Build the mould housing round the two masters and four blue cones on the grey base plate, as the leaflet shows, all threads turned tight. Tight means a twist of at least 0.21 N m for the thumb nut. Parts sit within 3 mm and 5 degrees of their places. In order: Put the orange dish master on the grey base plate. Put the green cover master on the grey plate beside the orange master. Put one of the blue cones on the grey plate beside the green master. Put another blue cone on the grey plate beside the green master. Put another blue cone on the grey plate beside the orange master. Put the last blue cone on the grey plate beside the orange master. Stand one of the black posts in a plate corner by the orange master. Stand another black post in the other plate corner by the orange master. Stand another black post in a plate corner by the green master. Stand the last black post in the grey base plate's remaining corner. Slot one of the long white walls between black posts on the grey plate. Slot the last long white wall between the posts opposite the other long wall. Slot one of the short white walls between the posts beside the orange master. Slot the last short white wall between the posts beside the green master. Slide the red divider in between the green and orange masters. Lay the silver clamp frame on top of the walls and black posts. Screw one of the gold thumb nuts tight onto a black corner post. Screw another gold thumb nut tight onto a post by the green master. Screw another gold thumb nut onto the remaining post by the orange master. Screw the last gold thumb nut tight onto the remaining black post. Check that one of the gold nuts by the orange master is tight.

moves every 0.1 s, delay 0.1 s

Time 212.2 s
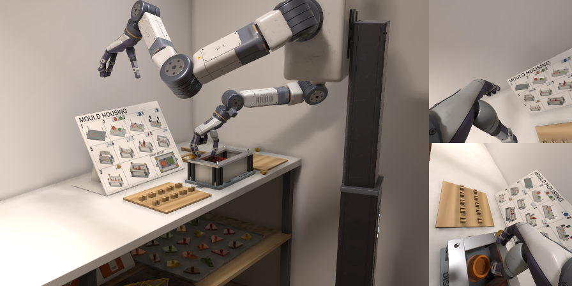C513 R491628759499600500401499484038t515518624i523570625m505572624r490541566l479540559e593572788 L423549718500600500591500460096t515512623i521394624m504394625r487393622l472396602e476541643

R493502478i501505500
R487503482m502508502
R482503493m502511503
R480502503m501512503
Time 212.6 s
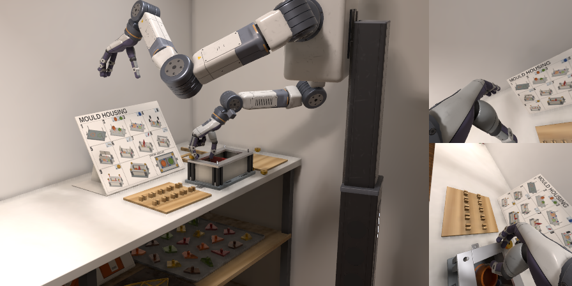C513 R487628752499600500401499483039t515518624i524575625m507570624r490541566l479540559e589575783 L423549718500600500591500460096t515512623i521394624m504394625r487393622l472396602e476541642

R483501514m500511502
R489500521m499507501
R496501523
R500500521m499498500
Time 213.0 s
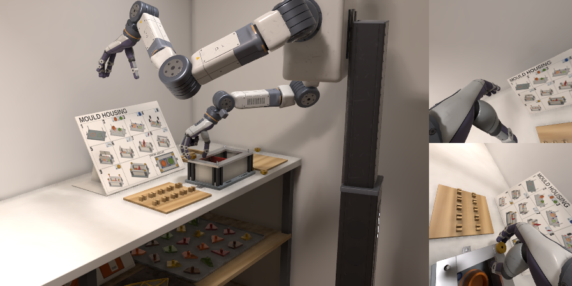C513 R482629758500600499402500483046t515518624i525577625m507582626r490541566l479540559e585573786 L422549718500600500591500460096t515512623i521394624m504394625r487393622l472396602e476541642

R507500519i499498500m499495499
R513500516i498494500m500494499
R518501506i498491500
R520501496i499489500m500498500
